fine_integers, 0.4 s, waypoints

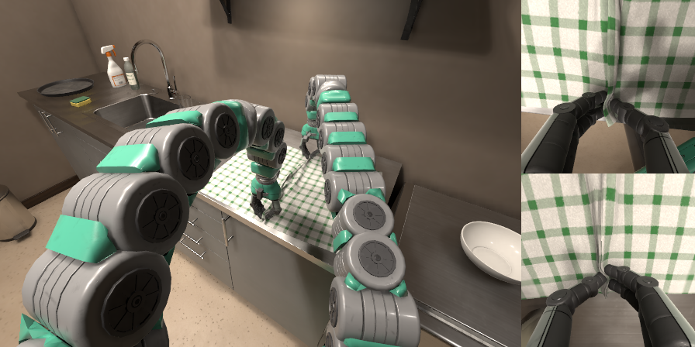R 765 -503 19, 2 0 -100, 76 65 1, 0, tips 0 -11 145, 12 3 147, -12 6 146. L 508 -207 19, 0 1 -100, -75 -66 0, 2, tips 0 11 146, 12 -8 147, -12 -6 147. Camera 31 -28 593, 74 -25 -63, -32 -95 0
76479,-50293,1868,12994,28402,55,0,0,-1095,14511,1152,254,14663,-1151,633,14618,50768,-20694,1926,-28537,13001,22,152,0,1145,14605,1152,-788,14740,-1152,-645,14712

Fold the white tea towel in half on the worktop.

76595,-50329,3925,12966,28374,42,47,0,2805,11611,1151,-2746,12563,-1152,-2467,12618,50792,-20706,3823,-28537,13011,17,0,0,-1285,13189,1151,1200,13716,-1152,1291,13695
